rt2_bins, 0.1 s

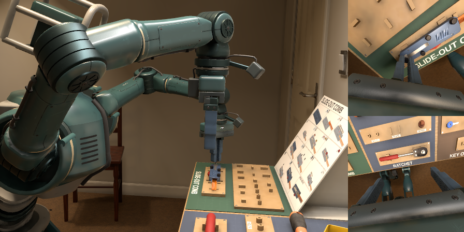R 414 -202 251, 0 0 -100, 0 -100 0, 110. L 445 345 53, 0 -1 -100, -78 -63 0, 9. Base. Camera 403 -1007 432, -7 98 -18, 100 8 2

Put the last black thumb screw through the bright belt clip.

0 128 128 128 128 128 128 0 128 128 126 128 128 128 255 128 128 128
